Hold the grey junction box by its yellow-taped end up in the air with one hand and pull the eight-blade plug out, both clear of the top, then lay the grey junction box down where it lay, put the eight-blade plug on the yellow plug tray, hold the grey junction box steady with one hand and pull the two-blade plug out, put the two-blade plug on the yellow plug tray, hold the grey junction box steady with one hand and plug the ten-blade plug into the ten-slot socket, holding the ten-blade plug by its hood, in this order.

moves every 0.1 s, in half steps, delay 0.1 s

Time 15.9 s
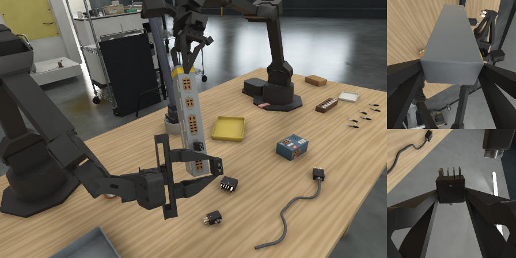C531 R504578339595511529494414551031 L487545379472583451535462415060

R482464497506514546500 L457494459527468564500
R484464497504514546500 L468498471525468564500
R484462495504512544500 L487504485523470560500
R484462495502512544500 L523522512515478541500
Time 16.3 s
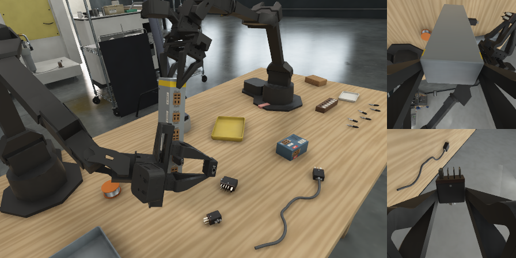C531 R500579339588540524527413542031 L480553373454579460559493419060

R484464495504512544500 L560520541506486524500
R486476497504510546500 L585502561497492512500
R486486497506508548500 L590514569495496506500
R484490497506508548500 L577546560498498500500
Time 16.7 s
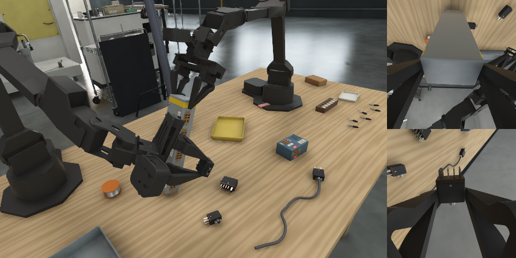C531 R497580338575562523554423533031 L489563379451579462564503423060

R482490497506508552500 L558578545500500498500
R482494495506510554500 L536612529504500494500
R480496496509510555500 L519640513507500489500
R479496494509510555500 L504644500507500491500
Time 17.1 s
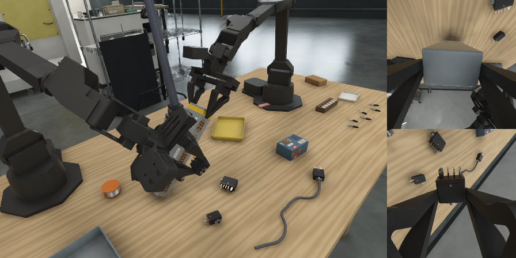C531 R494581338558578523574437526031 L495576385453580463564503424060

R479496494510512555500 L491652491507500491500
R480494496510512555500 L483636485504500494500
R478494498510512555500 L481612484502500496500
R478492498510510555500 L483588487502500496500
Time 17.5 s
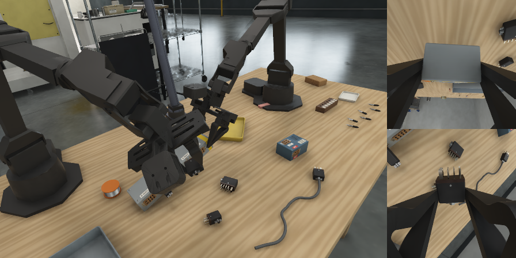C531 R490582338530592526593465515031 L494601383457584466565503424060

R478492498510510553500 L490572495502500496500
R480490500510510549500 L494556500502500498500
R484490501510510543500 L498540504500500498500
R488490501509508533500 L500524506
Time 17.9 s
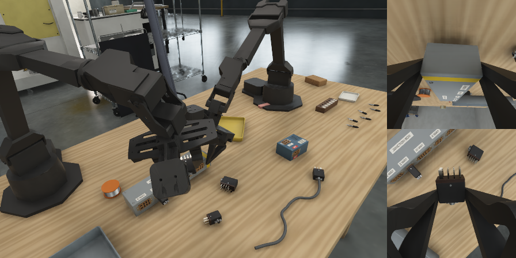C531 R486582337505595531599493508031 L494612383460586468566503425060

R492490501506504524500 L498510506
hold
hold
hold
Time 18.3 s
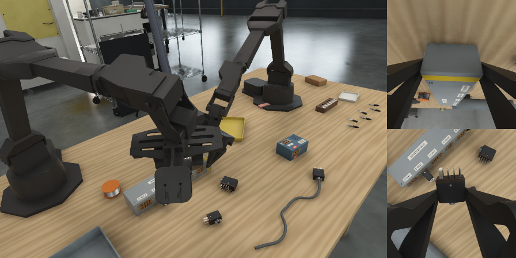C531 R485582337495594533600504506031 L494614383460586468566503425060

hold
L498498504500502500510
hold
hold
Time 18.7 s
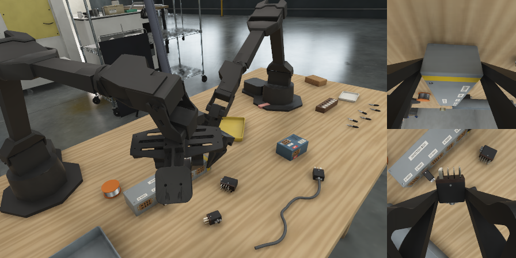C531 R485582337494594533600504506031 L494614383460586468566503425066

hold
L500478502498500502500
L506444502494500504500
L517412509492498505500
L529380516
L547364510497480512500
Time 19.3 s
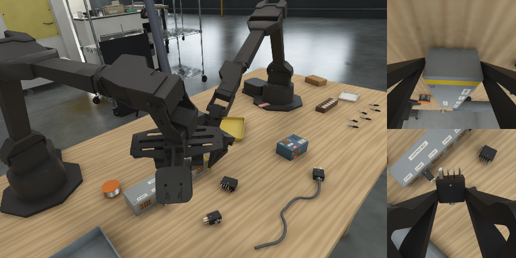C531 R485582337494594533600504506031 L495613384461587469565503424066

L568370493508452521500
R507482509498500496500 L584380469519422531500
R510472527497500492500 L592384450523402538500
R518472555497500488500 L595386440527394540500
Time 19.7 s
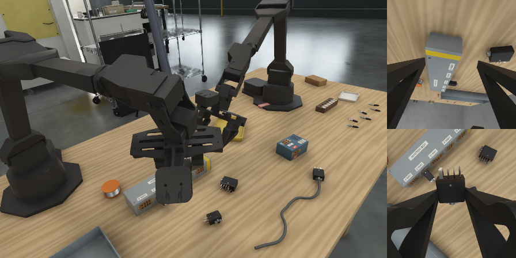C531 R485582338494594533600504506031 L505598384462586465582515445066

R531480588 L597388438527390540500
R541492613497500488500 L597394436529390540500
R547512631500500494500 L595408436531388538500
R551520640 L595416438531390536500
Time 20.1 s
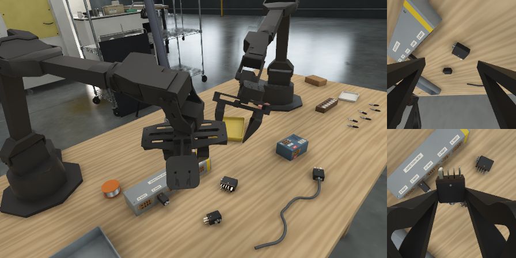C531 R489585350495594533600503505031 L520589376468587462593537507066

R556520646 L595414440529392534500
R560524650500498494500 L588422447525404530500
R560524652 L571434456518424525500
R560518652 L550452468511450517500
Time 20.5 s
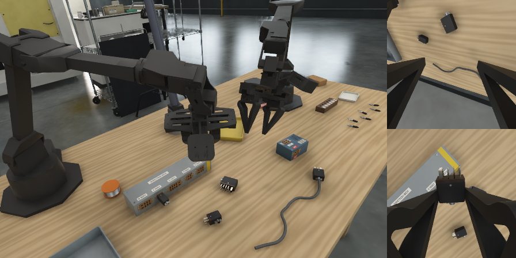C531 R497590371496594533600503505031 L534580368475589461565545561066

R558516652 L528468480505472510500
R554514650502500494500 L513476487
R552514648500500494500
R550514648
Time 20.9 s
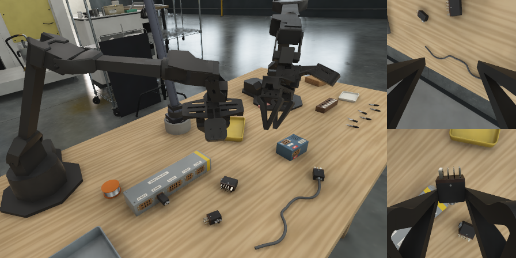C531 R504594393497595532600502504031 L538577366477590462552544573066

R546514651
R540526643500496496500
R526544628500494500500
R522550601
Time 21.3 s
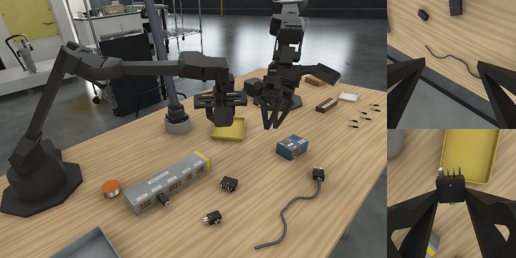C531 R511599415497595532600501505031 L538577366477590462551544573066

R525538564502498496500
R527516536501502492500
R523498516501502490500
hold
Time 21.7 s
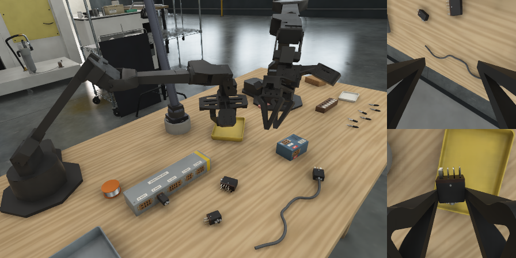C531 R513607425496595531600503506031 L538577366477590462551544573066

hold
R510482505
hold
hold
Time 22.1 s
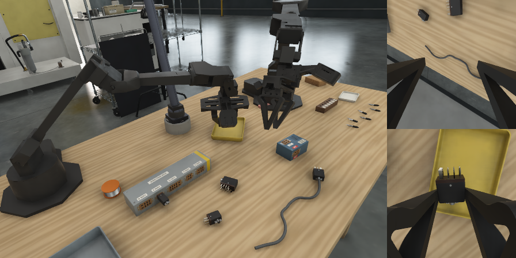C531 R514608425497595531600501506031 L538577366477590462551544573066

R502498504502500496508
R498514500504500498500
R496530498
R496536498504498500508
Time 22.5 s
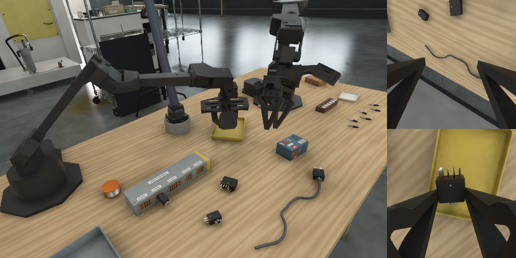C531 R514610425497595532600501506031 L538577366477590462551545573066

R498530504
R499524510
hold
R501502510502500498511
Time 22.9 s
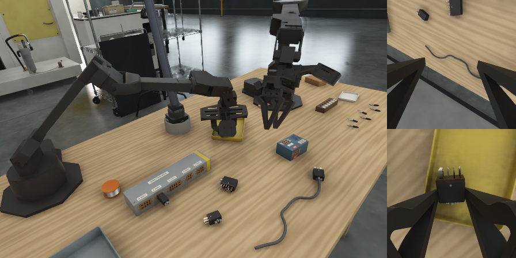C531 R513616425497595532600502506032 L538577366477589462551545573066

R501498508502498498500
hold
hold
hold
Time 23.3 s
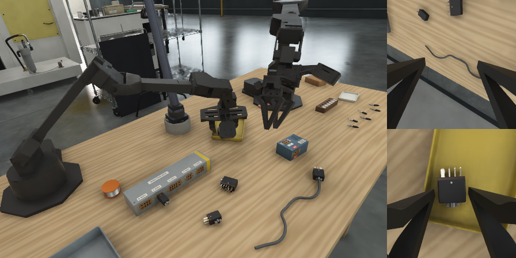C531 R513617426496595532600502507042 L538577366477589462551545573066

hold
R508446501503500492500
R512404497503500488500
R511364491
R509328481
R492334454499494484500
R470366424495486482500
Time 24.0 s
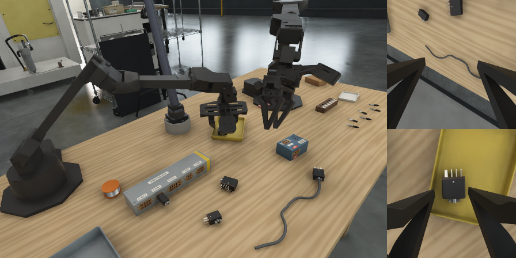C531 R513610425495595532600503507042 L538576366477589462551545573066

R449404396489478483500
R438434379487472485500
R435448371485472485500
R435454367483470485500 L498486494498498502500
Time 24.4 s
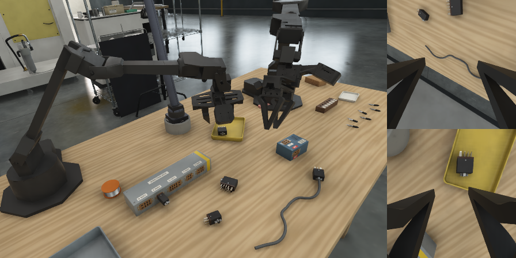C531 R505599409495596526598500520042 L538576366477589462551545573066

R433456367483470485500 L482488495499492508500
R431456367483470485500 L459494495503482516500
R431458367483470487500 L426506500508464527500
R431458365483470487500 L394518505517450537500
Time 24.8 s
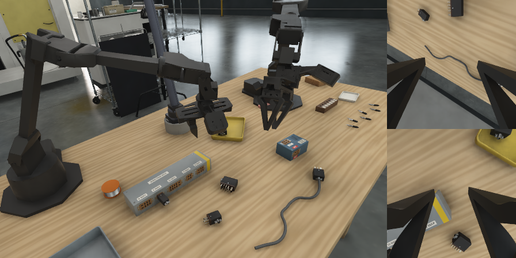C531 R495599392494598517594500535042 L537577366476590462547545576066

R429462367483470487500 L372530510522438544500
R427466369483470487500 L359536513526432550500
R425468372481470486500 L351540516528428552500
R428470373481470487487 L349542516528426552500
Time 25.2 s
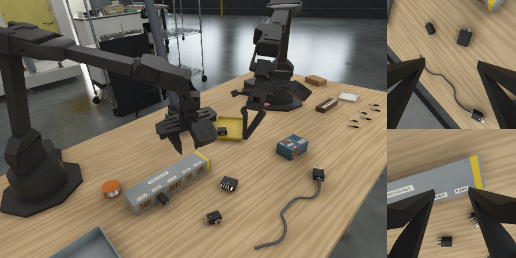C531 R484598372494599508586501551042 L521583368469589465511540591066

R430480377483472489500 L347542516528426552500
R437492387483474491500 L349540514526428550500
R455500415487482491500 L352538512526430550500
R474500448491490489500 L362534507524436548500
